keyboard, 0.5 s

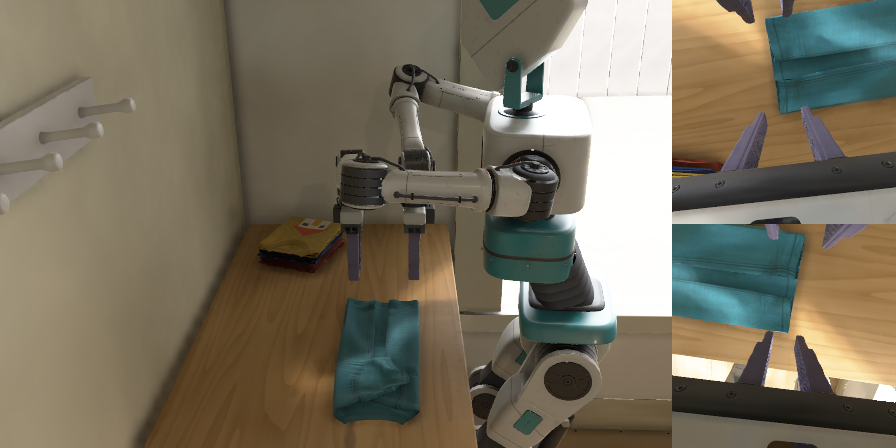R 150 792 1512, -1 100 -5, 10 5 99, 33. L 13 791 1526, 0 100 -6, -10 -6 -99, 52. Base. Camera 887, -2 40 92, 100 4 0

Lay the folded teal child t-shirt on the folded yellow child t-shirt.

R> a5 f37 s3 k1 L> a4 f38 s2 k1 x14
